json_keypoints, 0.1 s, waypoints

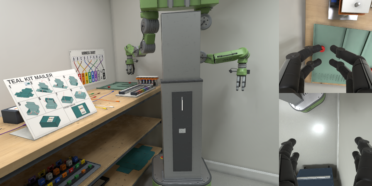R 40 -479 37, 0 0 -100, 89 -46 0, 126, tips 18 -74 147, 18 74 147, -18 74 147, -18 -74 147. L 569 415 119, -1 -1 -100, -95 32 1, 18, tips 18 17 146, 18 -17 146, -18 -17 146, -18 17 146. Base. Camera -1508 200 370, 97 6 -22, 5 -100 -5
{"right": {"points": [40.3, -478.9, 156.9, -24.5, -444.7, 37.0, 104.9, -512.5, 36.7], "thumb": [18.4, -73.8, 146.7], "index": [18.4, 73.7, 146.7], "middle": [-18.4, 73.7, 146.7], "ring": [-18.4, -73.7, 146.7]}, "left": {"points": [570.7, 416.6, 238.8, 551.5, 421.1, 119.0, 587.3, 409.0, 118.7], "thumb": [18.3, 17.2, 146.2], "index": [18.4, -16.6, 145.9], "middle": [-18.4, -16.6, 146.1], "ring": [-18.4, 16.7, 145.9]}, "base": [0.0, 0.0, 0.000]}

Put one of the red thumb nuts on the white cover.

{"right": {"points": [39.6, -478.9, 156.9, -25.3, -444.8, 37.1, 104.1, -512.6, 36.8]}, "left": {"points": [590.6, 452.9, 194.5, 572.4, 458.1, 74.3, 609.8, 445.2, 74.6], "thumb": [18.3, 18.1, 146.6], "index": [18.4, -17.7, 146.3], "middle": [-18.4, -18.5, 146.5], "ring": [-18.4, 17.9, 146.3]}, "base": [-0.1, 0.0, 0.000]}
